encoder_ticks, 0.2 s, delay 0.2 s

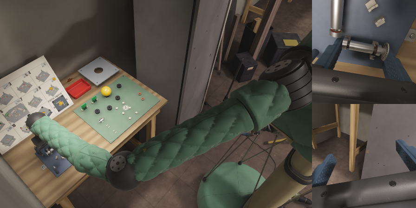R joints -44 21 -20 101 164 -29 -7, 243 -120 693, 80 58 -14, 59 -73 34, 110. L joints 41 64 -53 62 76 -73 -2, 737 809 892, 0 0 -100, -8 100 0, 74. Torso joints 891. Base. Camera -17 894 1983, 44 -45 -78, -69 -72 3
1547,2283,1824,3199,3913,1713,1968,110,2520,2771,1443,2748,2914,1215,2024,74,891,0,0,2048

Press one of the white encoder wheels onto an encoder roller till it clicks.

1547,2283,1824,3198,3913,1712,1968,110,2521,2772,1437,2751,2917,1217,2028,34,892,0,0,2048
